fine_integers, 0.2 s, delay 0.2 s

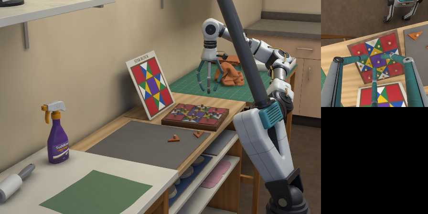R 546 -378 914, 0 0 -100, 56 83 0, 45, tips 0 -29 199, 25 14 199, -25 14 199. Base. Camera -508 1644 1590, 52 -79 -32, -84 -55 0
54551,-37812,91377,-9255,-30016,76,4457,0,-2889,19905,2493,1409,19902,-2471,1426,19929,0,0,0

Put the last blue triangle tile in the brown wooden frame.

55655,-35982,94790,-9270,-30019,111,4484,0,-2819,19897,2436,1364,19885,-2479,1443,19926,1,-3,-4
